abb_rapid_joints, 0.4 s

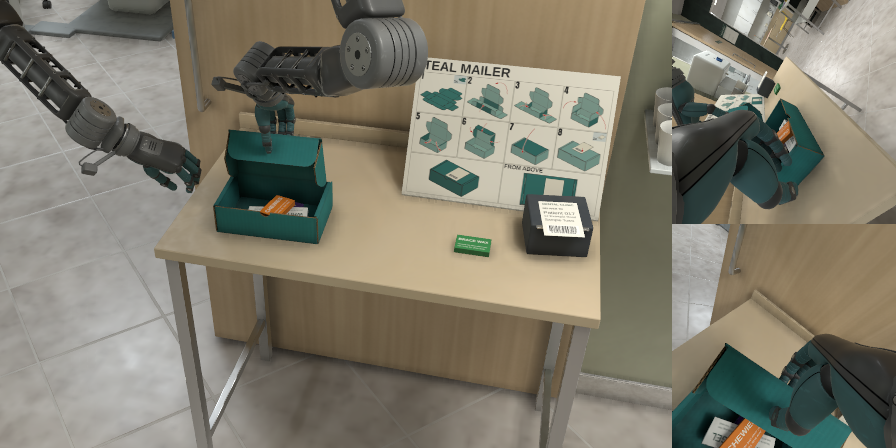R joints -43 37 -47 125 138 55 -116, 102 -112 975, -10 -3 -99, 98 18 -10, 27, tips 16 28 123, 21 69 125, 4 71 124, -13 70 122. L joints -14 41 -94 99 97 40 -121, -16 40 908, 43 -6 -90, -16 98 -14, 21, tips 15 -29 124, 21 -65 125, 4 -65 125, -12 -66 121. Torso joints 658. Base. Camera -1163 -775 1807, 75 31 -59, 38 -93 -1
T_ROB_R: MoveAbsJ [-43.4,37.0,-47.3,124.7,137.6,54.6,-116.2], vmax, fine, tool0;
T_ROB_R: g_MoveTo 26.8;
T_ROB_R: Set_thumb [15.6,27.9,123.0];
T_ROB_R: Set_index [20.6,68.7,124.6];
T_ROB_R: Set_middle [4.2,70.7,124.3];
T_ROB_R: Set_ring [-12.6,69.7,121.9];
T_ROB_L: MoveAbsJ [-14.3,40.9,-93.8,98.7,97.2,39.7,-120.6], vmax, fine, tool0;
T_ROB_L: g_MoveTo 21.1;
T_ROB_L: Set_thumb [15.0,-29.0,124.0];
T_ROB_L: Set_index [21.0,-64.9,125.4];
T_ROB_L: Set_middle [3.8,-65.3,125.2];
T_ROB_L: Set_ring [-11.9,-65.7,121.4];
Set_torso [658.4];
Set_base [0.0,0.0,0.0];

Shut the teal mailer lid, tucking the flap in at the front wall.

T_ROB_R: MoveAbsJ [-42.8,36.7,-47.3,124.1,138.0,54.5,-116.3], vmax, fine, tool0;
T_ROB_R: g_MoveTo 30.9;
T_ROB_R: Set_thumb [14.2,24.2,124.4];
T_ROB_R: Set_index [20.6,69.8,125.5];
T_ROB_R: Set_middle [4.2,70.9,124.7];
T_ROB_R: Set_ring [-12.6,67.5,121.9];
T_ROB_L: MoveAbsJ [-14.3,41.0,-93.8,98.8,97.3,39.7,-120.7], vmax, fine, tool0;
T_ROB_L: g_MoveTo 21.0;
T_ROB_L: Set_thumb [15.0,-28.5,124.0];
T_ROB_L: Set_index [21.6,-65.2,125.5];
T_ROB_L: Set_middle [3.9,-65.7,125.1];
T_ROB_L: Set_ring [-11.9,-66.3,121.3];
